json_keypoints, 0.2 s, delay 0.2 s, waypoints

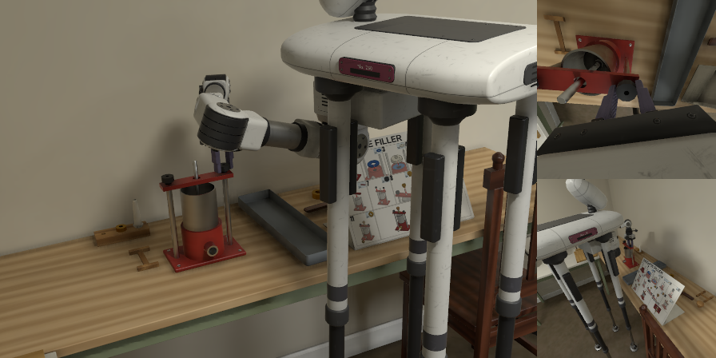R 564 131 255, 0 0 -100, 0 -100 0, 31. Base. Camera -789 1124 894, 70 -60 -38, -66 -75 -5
{"arm": {"points": [564.4, 130.9, 374.8, 563.7, 156.5, 254.8, 564.0, 105.1, 254.9]}, "base": [0.0, 0.0, 0.000]}

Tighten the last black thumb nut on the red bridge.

{"arm": {"points": [565.0, 128.9, 375.6, 578.4, 143.4, 255.5, 550.6, 115.2, 255.6]}, "base": [-0.3, 0.0, 0.000]}
